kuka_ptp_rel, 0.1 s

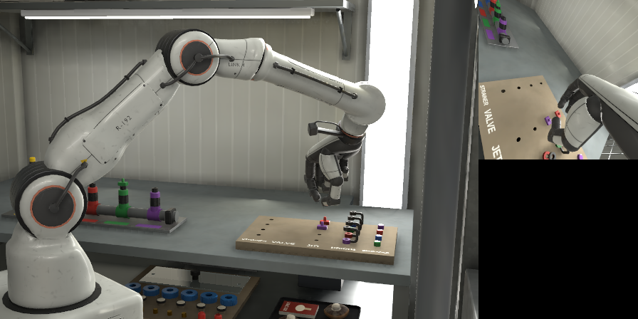R joints 20 41 69 15 85 -122, 719 -91 82, 0 1 -100, 42 91 0, 13, tips 25 42 155, 25 91 156, 9 62 106, -14 57 94, -30 55 85. Torso joints 459. Base. Camera -445 -993 472, 69 70 -19, 71 -70 1

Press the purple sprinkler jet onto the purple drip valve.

PTP_REL {A1 0.03, A2 0.33, A3 0.23, A4 0.31, A5 -0.52, A6 -0.19}
GRIP(12.8)
